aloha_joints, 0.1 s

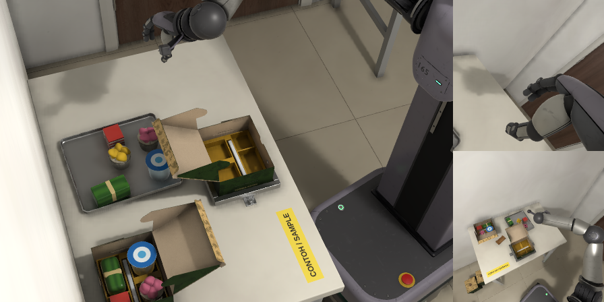R joints 139 40 24 88 83 80 -53, 549 -386 185, 19 -14 -97, -2 -99 14, 49, tips 13 9 104, 20 70 105, 5 70 105, -8 34 56. Torso joints 765. Base. Camera 1071 529 1311, -36 -45 -82, -82 58 4
[2.422, 0.697, 0.418, 1.540, 1.443, 1.389, -0.925, 0.60, 0.013, 0.009, 0.104, 0.020, 0.070, 0.105, 0.005, 0.070, 0.105, -0.008, 0.034, 0.056, 0.765, 0.000, 0.000, 0.000]

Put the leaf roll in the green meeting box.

[2.409, 0.692, 0.421, 1.525, 1.445, 1.384, -0.930, 0.60, 0.013, 0.008, 0.104, 0.020, 0.070, 0.105, 0.005, 0.070, 0.105, -0.008, 0.034, 0.056, 0.765, 0.009, -0.003, 0.021]
